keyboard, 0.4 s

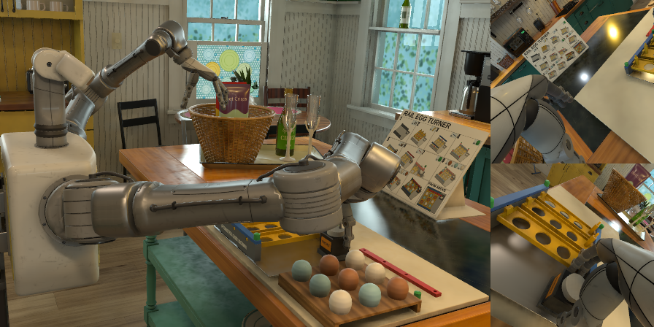R 238 494 1165, 1 100 0, -42 0 91, 64, tips 12 11 134, 26 90 136, 7 91 135, -11 44 68. L -117 265 1613, 0 100 0, -99 0 -12, 104, tips 9 10 133, 25 -112 135, 6 -113 135, -11 -113 131. Base. Camera 561, 1 27 96, 100 -4 0

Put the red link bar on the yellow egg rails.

R> r4 x2 ring 0 0 1
